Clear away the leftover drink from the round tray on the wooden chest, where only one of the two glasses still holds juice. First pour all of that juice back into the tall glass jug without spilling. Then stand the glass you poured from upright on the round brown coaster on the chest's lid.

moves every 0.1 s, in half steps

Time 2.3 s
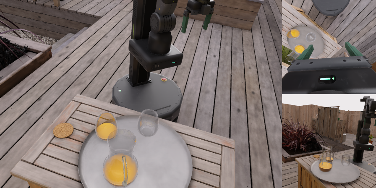C540 R569604487500600500589500545110e543522572

hold
R496502499501502498500
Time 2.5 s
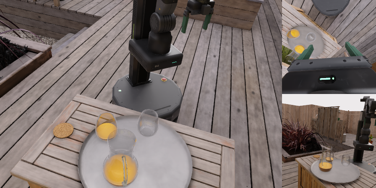C540 R569604487500600500589500545110e543522572

R492506498503506497500
R480516496509514492500
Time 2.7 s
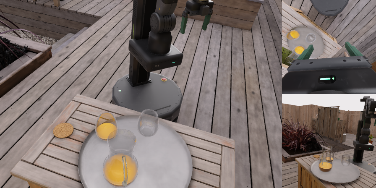C540 R568605487502600502591498542110e543522572

R469526493515524485500
R459534490518528482500
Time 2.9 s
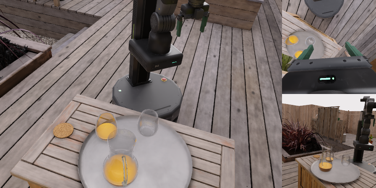C540 R564608486509599507594489533110e544522570

R451538488517530484500
R447540489517530484500
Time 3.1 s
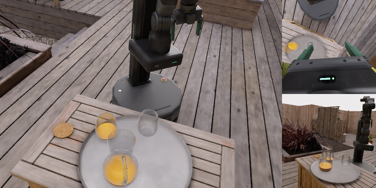C540 R559612484516598512596482521110e545523565

R445542490518530482500
R445542488518528482500
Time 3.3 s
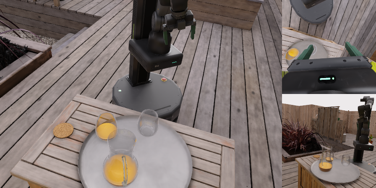C540 R553617483524596517596474509110e545523560

R445540488517528484500
R445538488515530484500
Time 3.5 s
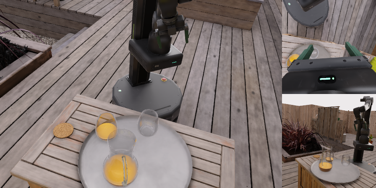C540 R547621481532593520595468497110e544524553

R445538488516530482500
R445538488518530482500
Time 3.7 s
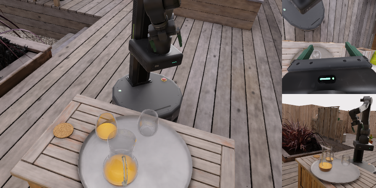C540 R541625480541589521591462484110e542525546

R446538486518530482500
R445536488515528484500
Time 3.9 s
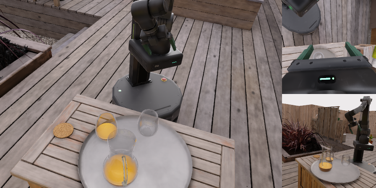C540 R535629478549584522586457471110e538527538

R443536488515528484500
R444536486516530482500
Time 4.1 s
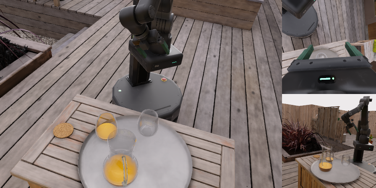C540 R529633477557579521579454460110e533530532

R446538486516530482500
R446538486514528481500
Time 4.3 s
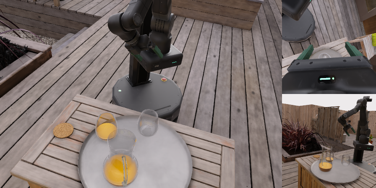C540 R523638475565574519570451449110e526533526

R446536486514528481500
R444536486516530482500
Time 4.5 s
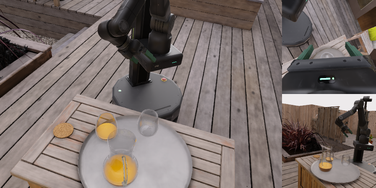C540 R516642473572568515561449439110e519538520

R444536486516530482500
R444536484514530481500
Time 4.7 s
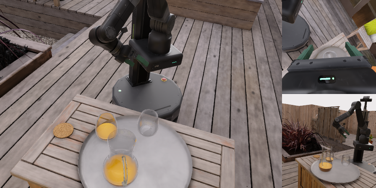C540 R510646472578562511550449430110e512542516

R444538484514528479500
R444538484514528479500
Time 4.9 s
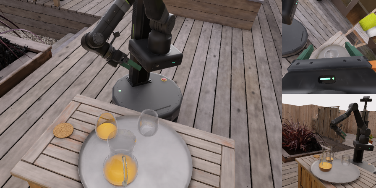C540 R504650470584555506538450422110e504548512

R445538482512530481500
R447536482512530481500
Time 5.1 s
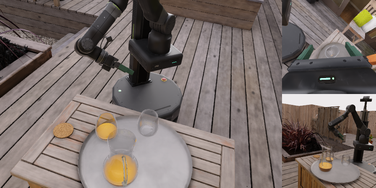C540 R498654467588548498525451416110e497554510

R445538482514530479500
R445540480512530479500
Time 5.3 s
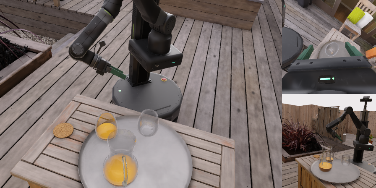C540 R492658465591541491512455412110e489560508

R445540480512530479500
R445540480512528479500
